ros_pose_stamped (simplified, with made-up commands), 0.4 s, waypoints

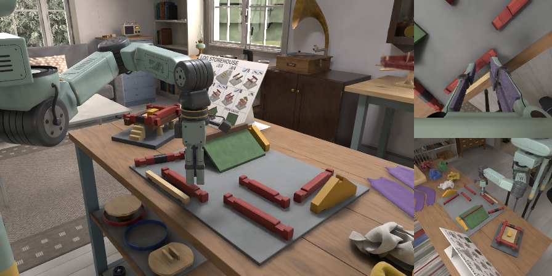R 535 -169 875, 0 0 -100, -65 -76 0, 30. Base. Camera 112 -749 1253, 58 73 -37, 78 -62 0
pose: {position: {x: 0.5350, y: -0.1687, z: 0.8753}, orientation: {x: 0.938, y: -0.347, z: 0.003, w: 0.001}}
gripper: {position: 0.0298}
base: {forward: 0.0000, left: 0.0000, turn_left: 0.000}

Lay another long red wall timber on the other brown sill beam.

pose: {position: {x: 0.5340, y: -0.1440, z: 0.8758}, orientation: {x: 0.810, y: -0.587, z: 0.001, w: 0.001}}
